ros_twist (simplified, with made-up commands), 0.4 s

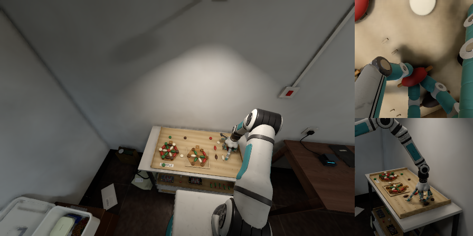R 601 -190 31, 0 0 -100, -1 -100 0, 18, tips 0 -16 145, 101 -33 140, 10 14 145, -10 14 146, -100 -33 140. Base. Camera 24 194 954, 70 7 -71, 10 -99 0

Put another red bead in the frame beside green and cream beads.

twist: {linear: {x: 0.000, y: -0.001, z: 0.025}, angular: {x: 0.00, y: 0.00, z: 0.00}}
gripper: {position: 0.003}
thumb: {thumb_x: 0.000, thumb_y: 0.000, thumb_z: 0.000}
index: {index_x: 0.000, index_y: 0.000, index_z: 0.000}
middle: {middle_x: 0.000, middle_y: 0.000, middle_z: 0.000}
ring: {ring_x: -0.001, ring_y: -0.004, ring_z: 0.000}
little: {little_x: 0.008, little_y: 0.001, little_z: 0.004}
cmd_vel: {linear: {x: 0.000, y: 0.000}, angular: {z: 0.000}}
